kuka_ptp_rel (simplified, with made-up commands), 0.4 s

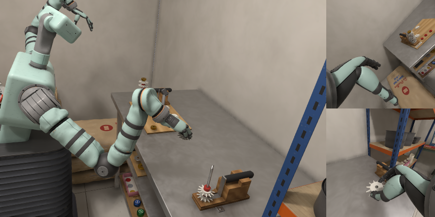R joints 54 34 30 115 64 -143 118, 586 -435 166, 58 26 -77, 41 -91 -1, 16, tips 13 19 105, 12 59 105, 6 37 54. L joints -61 95 133 100 158 -133 67, 330 454 374, 0 0 -100, -100 0 0, 81, tips 13 10 103, 18 -89 104, 3 -89 105. Torso joints 117. Base. Camera 175 -1086 619, 39 82 -43, 92 -38 11

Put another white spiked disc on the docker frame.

R: PTP_REL {A1 -0.64, A2 8.74, A3 6.81, A4 -9.12, A5 -3.36, A6 6.57, A7 -6.66}
R: GRIP(1.8)
R: SET_index({index_x 0.2, index_y -0.9, index_z -0.4})
